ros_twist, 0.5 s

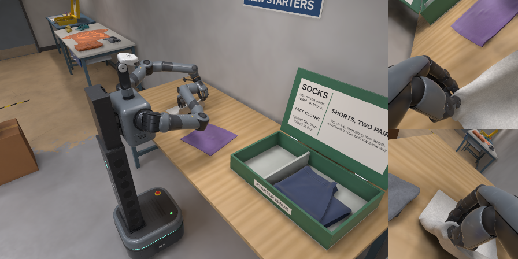R 478 200 94, -1 9 -100, -5 99 9, 0, tips 16 44 121, 25 59 125, 6 58 125, -13 51 121. L 659 212 98, 0 1 -100, -19 98 1, 0, tips 19 -45 120, 25 -61 125, 6 -61 125, -13 -53 121. Base. Camera -310 -1376 1076, 40 72 -56, 85 -52 -6

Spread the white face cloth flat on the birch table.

right_twist: {linear: {x: 0.002, y: -0.086, z: -0.067}, angular: {x: -0.08, y: 0.01, z: 0.00}}
right_gripper: {position: 0.000}
right_thumb: {thumb_x: 0.000, thumb_y: 0.000, thumb_z: 0.000}
right_index: {index_x: 0.000, index_y: 0.000, index_z: 0.000}
right_middle: {middle_x: 0.000, middle_y: 0.000, middle_z: 0.000}
right_ring: {ring_x: 0.000, ring_y: 0.000, ring_z: 0.000}
left_twist: {linear: {x: 0.004, y: -0.085, z: -0.067}, angular: {x: 0.00, y: 0.00, z: -0.14}}
left_gripper: {position: 0.000}
left_thumb: {thumb_x: 0.000, thumb_y: 0.000, thumb_z: 0.000}
left_index: {index_x: 0.000, index_y: 0.000, index_z: 0.000}
left_middle: {middle_x: 0.000, middle_y: 0.000, middle_z: 0.000}
left_ring: {ring_x: 0.000, ring_y: 0.000, ring_z: 0.000}
cmd_vel: {linear: {x: 0.000, y: 0.000}, angular: {z: 0.000}}
